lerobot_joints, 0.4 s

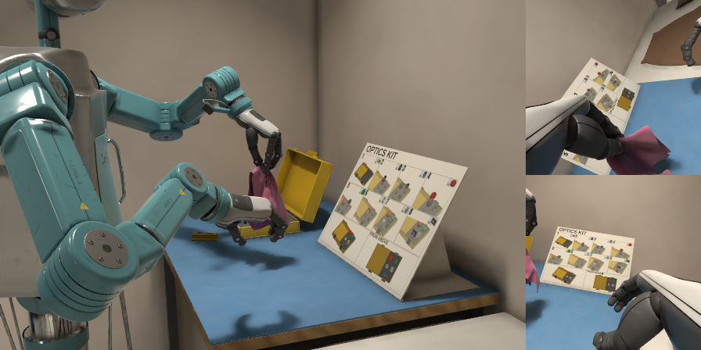R joints 27 49 -54 136 6 -58 90, 406 -88 157, 21 56 -80, 98 -8 20, 44, tips 15 17 124, 21 76 125, 5 77 126. L joints 62 47 -51 122 57 -83 35, 465 162 245, -1 0 -100, -89 45 0, 0, tips 15 -40 125, 21 -53 126, 5 -51 125. Torso joints 380. Base. Camera 249 -1112 480, 16 97 -19, 98 -17 -3
{"right_j1.pos": 26.6, "right_j2.pos": 48.6, "right_j3.pos": -54.2, "right_j4.pos": 136.2, "right_j5.pos": 5.9, "right_j6.pos": -58.4, "right_j7.pos": 90.3, "right_grip.pos": 46, "right_thumb_x.pos": 15.2, "right_thumb_y.pos": 17.1, "right_thumb_z.pos": 124.0, "right_index_x.pos": 21.1, "right_index_y.pos": 76.2, "right_index_z.pos": 125.1, "right_middle_x.pos": 4.5, "right_middle_y.pos": 76.5, "right_middle_z.pos": 125.5, "left_j1.pos": 61.9, "left_j2.pos": 46.8, "left_j3.pos": -50.6, "left_j4.pos": 121.6, "left_j5.pos": 56.6, "left_j6.pos": -83.0, "left_j7.pos": 34.8, "left_grip.pos": 0, "left_thumb_x.pos": 15.5, "left_thumb_y.pos": -40.3, "left_thumb_z.pos": 125.4, "left_index_x.pos": 20.9, "left_index_y.pos": -52.7, "left_index_z.pos": 126.3, "left_middle_x.pos": 5.3, "left_middle_y.pos": -50.7, "left_middle_z.pos": 125.4, "t1.pos": 380.4, "forward.pos": 0.0, "left.pos": 0.0, "turn_left.pos": 0.0}

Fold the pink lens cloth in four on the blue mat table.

{"right_j1.pos": 17.6, "right_j2.pos": 36.8, "right_j3.pos": -51.4, "right_j4.pos": 136.2, "right_j5.pos": -9.7, "right_j6.pos": -64.5, "right_j7.pos": 102.3, "right_grip.pos": 46, "right_thumb_x.pos": 15.4, "right_thumb_y.pos": 16.8, "right_thumb_z.pos": 124.0, "right_index_x.pos": 21.1, "right_index_y.pos": 76.4, "right_index_z.pos": 125.1, "right_middle_x.pos": 4.5, "right_middle_y.pos": 76.5, "right_middle_z.pos": 125.6, "left_j1.pos": 66.2, "left_j2.pos": 37.4, "left_j3.pos": -53.5, "left_j4.pos": 117.7, "left_j5.pos": 51.9, "left_j6.pos": -88.3, "left_j7.pos": 40.0, "left_grip.pos": 0, "left_thumb_x.pos": 18.3, "left_thumb_y.pos": -69.5, "left_thumb_z.pos": 112.5, "left_index_x.pos": 19.4, "left_index_y.pos": -31.6, "left_index_z.pos": 117.0, "left_middle_x.pos": 5.2, "left_middle_y.pos": -42.3, "left_middle_z.pos": 120.9, "t1.pos": 380.4, "forward.pos": -0.1, "left.pos": 0.2, "turn_left.pos": 0.0}
